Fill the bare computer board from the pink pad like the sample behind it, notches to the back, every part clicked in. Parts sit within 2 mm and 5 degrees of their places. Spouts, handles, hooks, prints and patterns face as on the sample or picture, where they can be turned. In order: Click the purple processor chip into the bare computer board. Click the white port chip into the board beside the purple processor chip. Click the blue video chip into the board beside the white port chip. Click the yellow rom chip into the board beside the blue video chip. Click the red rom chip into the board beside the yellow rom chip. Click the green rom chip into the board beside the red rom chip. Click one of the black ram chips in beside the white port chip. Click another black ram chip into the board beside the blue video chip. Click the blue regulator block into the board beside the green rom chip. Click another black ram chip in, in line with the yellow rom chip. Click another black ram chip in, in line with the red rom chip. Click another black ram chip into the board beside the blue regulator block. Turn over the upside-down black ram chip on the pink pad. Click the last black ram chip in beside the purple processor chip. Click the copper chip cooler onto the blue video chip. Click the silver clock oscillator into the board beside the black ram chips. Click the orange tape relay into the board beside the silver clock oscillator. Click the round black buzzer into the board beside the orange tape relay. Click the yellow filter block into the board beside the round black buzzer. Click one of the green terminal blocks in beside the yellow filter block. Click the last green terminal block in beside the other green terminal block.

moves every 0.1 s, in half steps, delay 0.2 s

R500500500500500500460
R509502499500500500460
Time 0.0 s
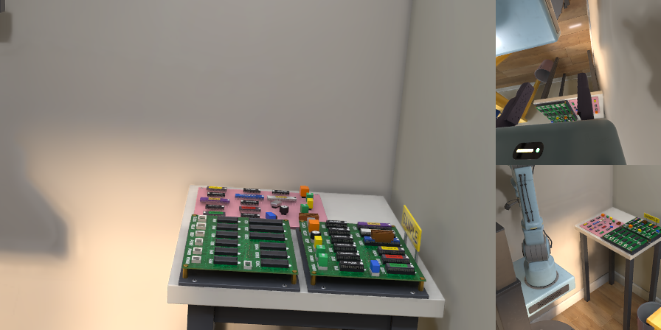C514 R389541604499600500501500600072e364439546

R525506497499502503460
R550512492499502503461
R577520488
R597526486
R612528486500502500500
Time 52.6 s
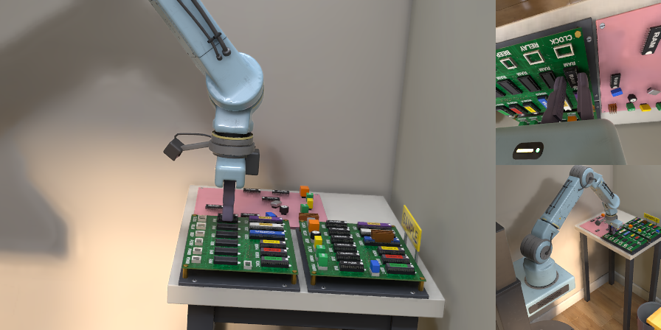C514 R499591557499600500501500600018e442483549

R500502490
R501504497
R500510500
R500516500
R500520500
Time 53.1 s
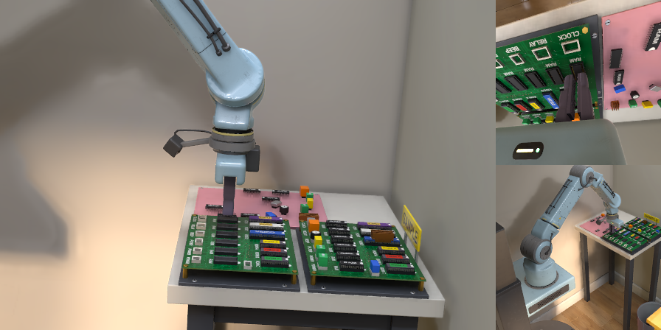C514 R500591555499600500501500600000e442483548

R500520500
R500526500
R500534500
R500536500
hold
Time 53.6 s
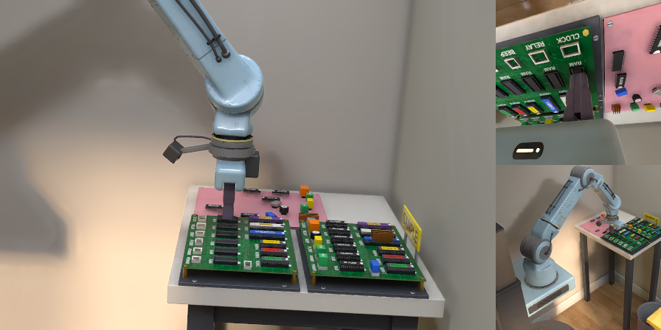C514 R500593555499600501501499600000e443485548

hold
R500512500
R500492500500498500510
R500472500500498500508
R497458507500500500518
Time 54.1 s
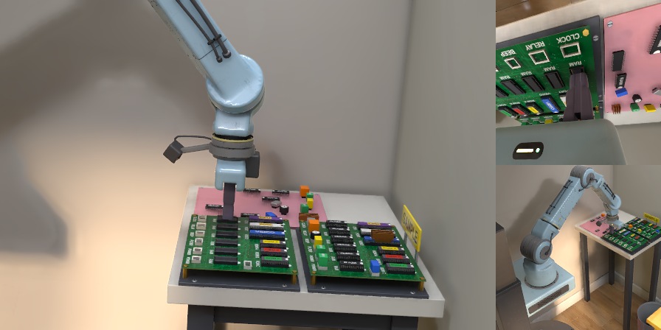C514 R500592555499600500500500600000e443484547

R495458538500502500500
R487464572500502500513
R484480596500504500500
R482504600500504500500
R485524584500502500500
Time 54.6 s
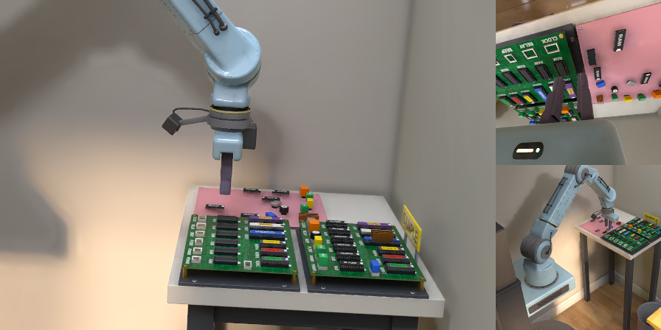C514 R497583569499600500502500600020e437479555

R487534562500502500500
R494536531
R498530511
R500518500
R500506500
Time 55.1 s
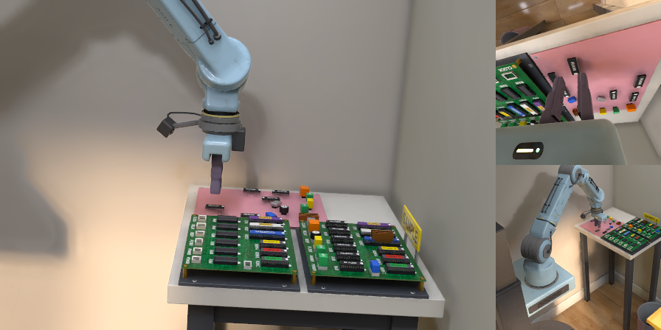C514 R494591583499600500504500600020e438484565

hold
hold
R500516500
R501528502
R501528502
R500516500
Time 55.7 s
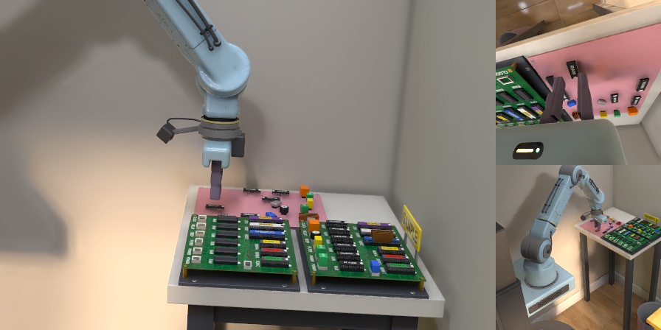C514 R494595583499600500504500600020e440486565

hold
R500502500500500500480
hold
hold
hold
